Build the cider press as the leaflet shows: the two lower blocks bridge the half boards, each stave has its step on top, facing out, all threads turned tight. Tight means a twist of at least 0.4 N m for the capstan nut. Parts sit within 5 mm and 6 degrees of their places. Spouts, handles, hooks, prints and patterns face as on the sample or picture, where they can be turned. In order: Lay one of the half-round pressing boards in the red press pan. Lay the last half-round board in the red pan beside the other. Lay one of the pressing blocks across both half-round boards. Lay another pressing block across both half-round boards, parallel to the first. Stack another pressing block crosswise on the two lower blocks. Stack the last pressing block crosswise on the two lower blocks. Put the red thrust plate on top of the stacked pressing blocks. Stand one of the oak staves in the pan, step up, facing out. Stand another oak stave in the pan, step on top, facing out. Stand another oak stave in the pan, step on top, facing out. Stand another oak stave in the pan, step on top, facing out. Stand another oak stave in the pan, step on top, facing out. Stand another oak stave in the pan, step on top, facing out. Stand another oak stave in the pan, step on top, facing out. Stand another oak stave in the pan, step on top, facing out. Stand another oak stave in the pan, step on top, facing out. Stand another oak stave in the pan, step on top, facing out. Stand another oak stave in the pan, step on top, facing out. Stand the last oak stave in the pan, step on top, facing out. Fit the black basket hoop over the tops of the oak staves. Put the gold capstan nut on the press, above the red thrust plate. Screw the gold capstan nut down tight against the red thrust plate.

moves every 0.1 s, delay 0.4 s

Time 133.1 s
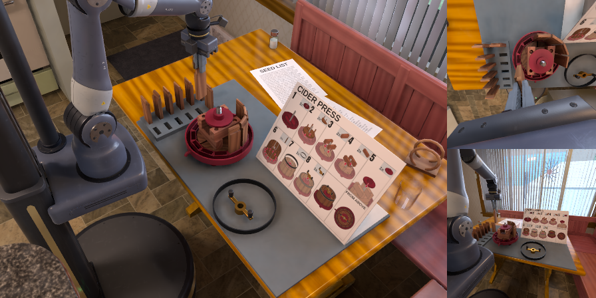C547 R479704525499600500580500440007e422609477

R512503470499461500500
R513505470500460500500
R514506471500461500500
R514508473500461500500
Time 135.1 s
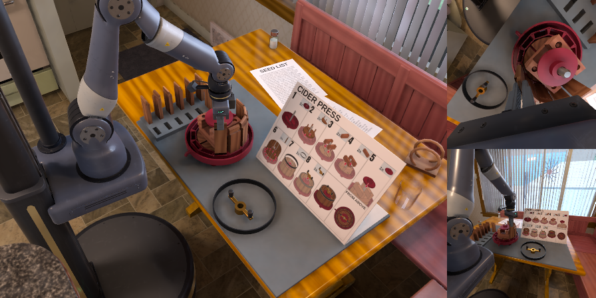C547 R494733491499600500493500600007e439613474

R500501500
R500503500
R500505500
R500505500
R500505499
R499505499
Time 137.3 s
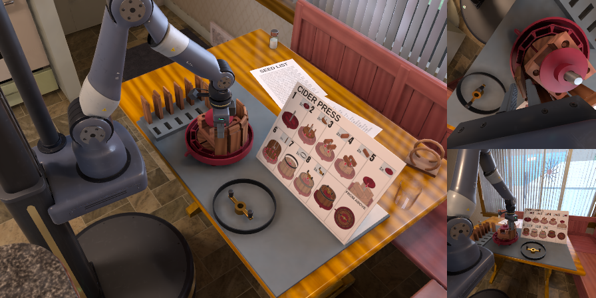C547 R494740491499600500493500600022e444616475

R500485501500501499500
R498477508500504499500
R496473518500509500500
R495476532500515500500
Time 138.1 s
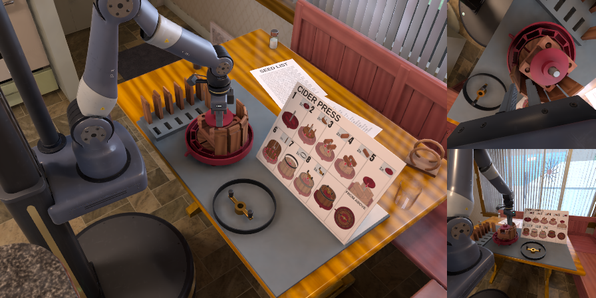C547 R493730497500600499503501600022e437613475

R490503551501523500500
R490505551501523500500
R490508551501523500500
R490510549500523500500
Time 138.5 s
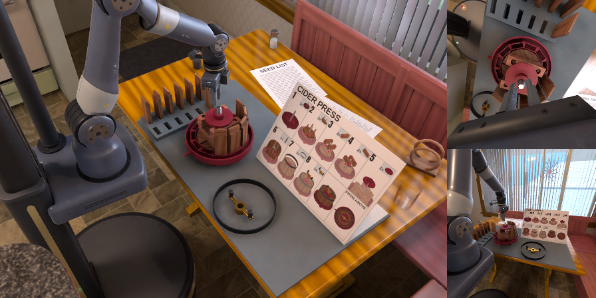C547 R490727518500600499536501593022e436614482

R491513547500522500500
R492516540501518500500
R494518530501512500500
R496516518501507500500
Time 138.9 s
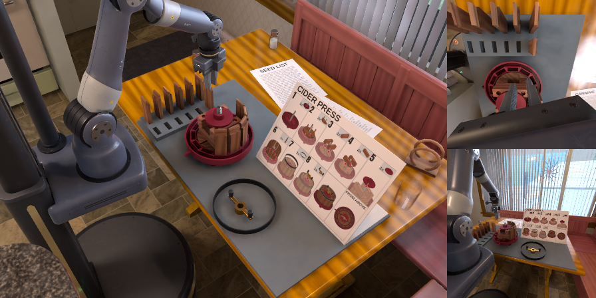C547 R486729541500600499566501575022e438618494

R498512506
R499506500
R500502499
hold
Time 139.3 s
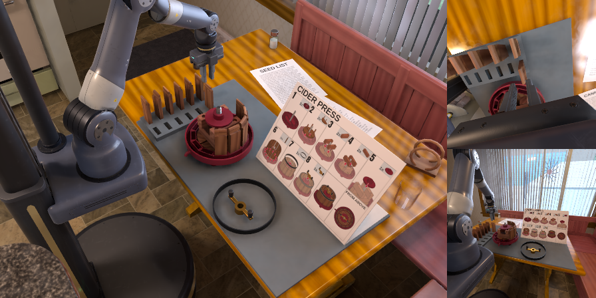C547 R483737557500600498581501558022e441625506

hold
hold
hold
R500505499
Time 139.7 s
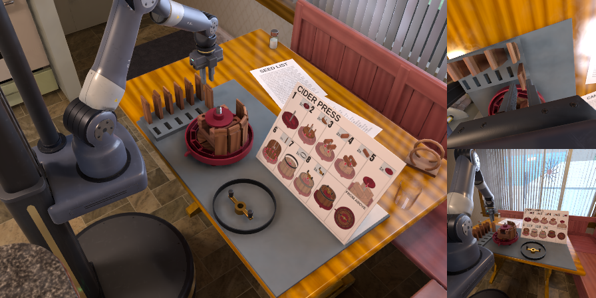C547 R483739558500600499582500557022e442627508

R500511499
R500514499
R500513499
R499510498
R500506499
R500502499
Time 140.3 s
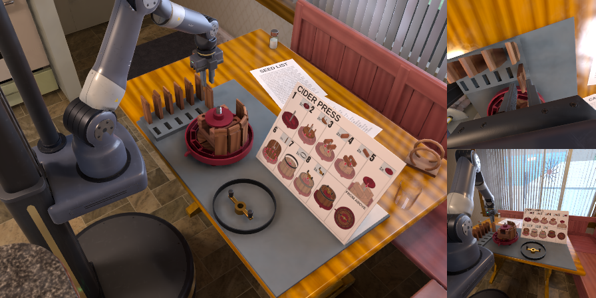C547 R483743558500600499582501557022e442628509

hold
hold
hold
R499499499500500500478
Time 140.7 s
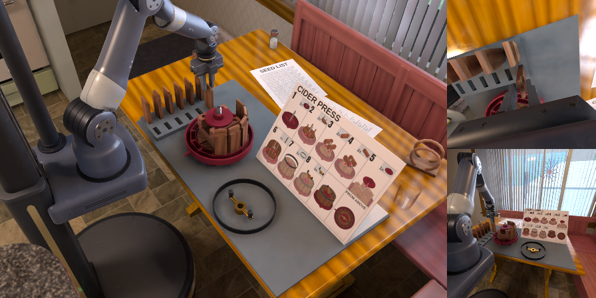C547 R483747558500600499582501557022e444630511

hold
hold
hold
hold
hold
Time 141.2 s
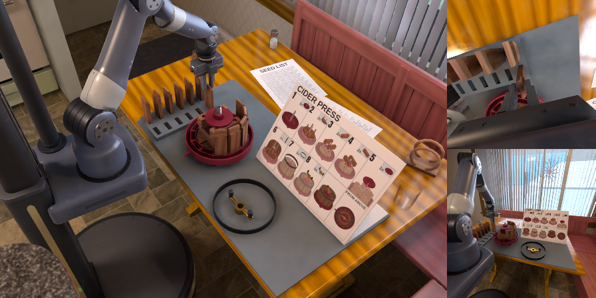C547 R483747558500600499582501557011e444630511

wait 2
R500492499
R500484499501500501500
R499478498501502501500
R496476496500506500500
R490478491500513500500
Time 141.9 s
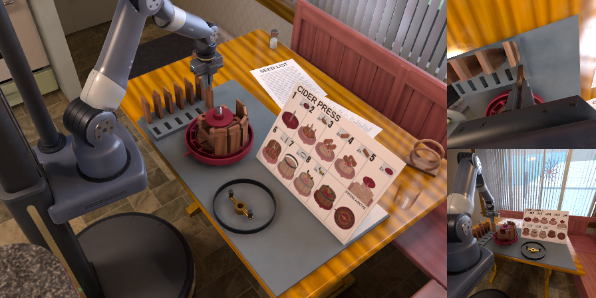C547 R482747558500600499582501557007e444630511

R483481484500521500500
R478485478500529500500
R476487474500535500500
R477490471500537501500
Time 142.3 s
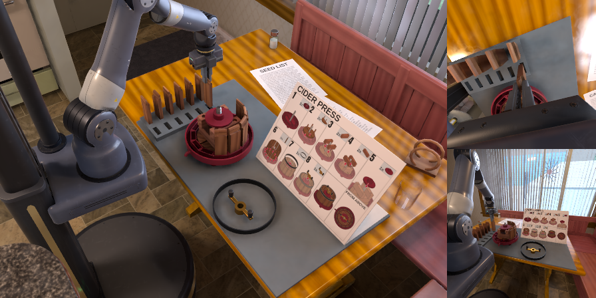C547 R481736557500600499587501549007e440625506

R478491469500539501500
R481493467500539500500
R484494466499538500500
R489495464499538500500
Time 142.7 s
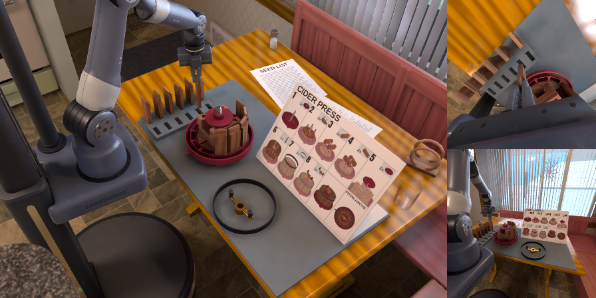C547 R472731548500600500600500508007e434619499

R493496463500538500500
R499498462500538500500
R505499462500538500500
R510499464500538500500
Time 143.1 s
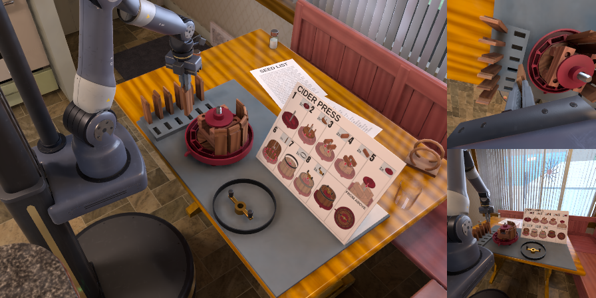C547 R464729534500600499588500452007e426612488

R514499465500538500500
R519500466499538500500
R522500469499537500500
R523500472500536500500
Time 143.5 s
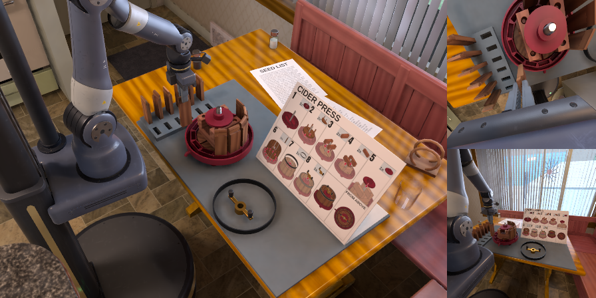C547 R464728517500600500547500412007e421609478

R523500474500534500500
R523503477499526500500
R522506481499518499500
R514509488500510499500
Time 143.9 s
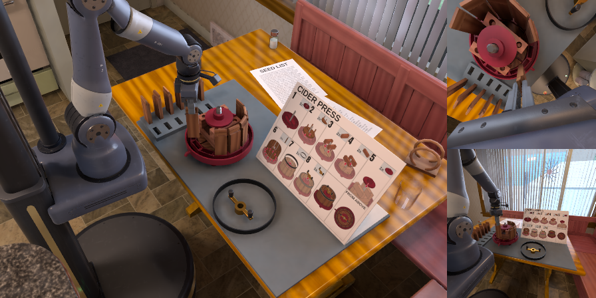C547 R474728502499600500485500401007e423609473

R507510494500504500500
R502506498
hold
hold
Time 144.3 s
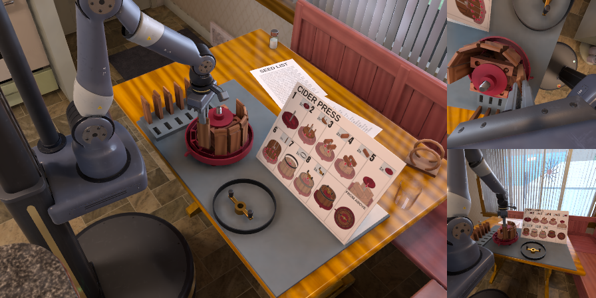C547 R482730494500600499457499410007e428610473

R500500499
R500502499
R501504500
R501505500
R500505500
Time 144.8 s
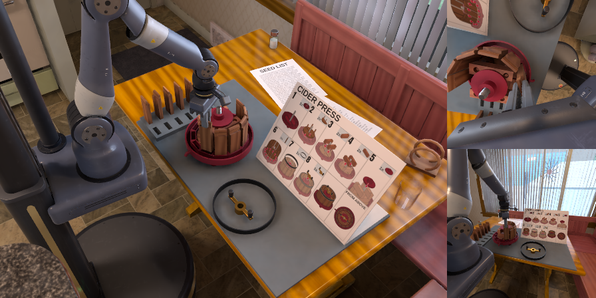C547 R483732494499600499456499410007e431611473

R499505500
R500506500
R500506499
R500505499
